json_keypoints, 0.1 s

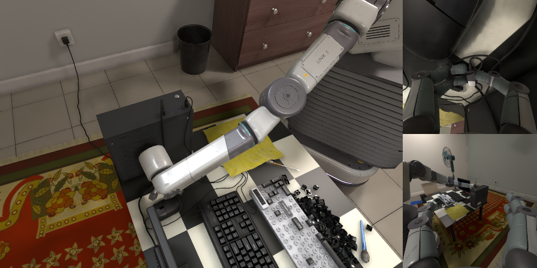R 651 -38 489, -28 96 -7, 96 28 3, 126, tips 0 -75 146, 12 74 147, -12 74 147. L 448 781 4, 2 -22 -98, 100 10 0, 11, tips 0 17 129, 12 -13 130, -12 -10 131. Camera 170 1085 839, 29 -53 -80, -84 -54 5
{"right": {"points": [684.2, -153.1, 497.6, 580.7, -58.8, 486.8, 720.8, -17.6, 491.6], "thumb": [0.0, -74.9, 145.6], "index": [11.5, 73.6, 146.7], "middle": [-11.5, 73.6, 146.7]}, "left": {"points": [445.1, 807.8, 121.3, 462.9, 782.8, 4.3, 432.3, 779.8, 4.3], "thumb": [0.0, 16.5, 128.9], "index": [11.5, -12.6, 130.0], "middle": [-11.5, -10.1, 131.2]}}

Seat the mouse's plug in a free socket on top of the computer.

{"right": {"points": [684.3, -153.1, 497.6, 580.7, -58.8, 486.9, 720.8, -17.6, 491.6]}, "left": {"points": [445.2, 807.1, 117.3, 457.5, 781.6, 0.2, 437.6, 779.6, 0.3], "thumb": [0.0, 9.5, 125.5], "index": [11.5, -6.7, 127.0], "middle": [-11.5, -3.3, 127.6]}}
